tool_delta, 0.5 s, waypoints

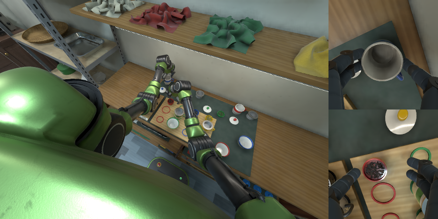R 74 701 515, 10 99 14, 80 0 -60, 79, tips 0 -48 145, 12 48 146, -12 47 146. L 32 702 750, -10 98 15, 85 0 52, 59, tips 0 38 145, 12 -38 147, -12 -38 146. Base. Camera 1630, 0 86 51, 100 0 0

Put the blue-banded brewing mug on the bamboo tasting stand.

R572648491496495528501t500500500i500500500m500500500 L417486402498500508485t500489498i500511499m500511499 B500500500
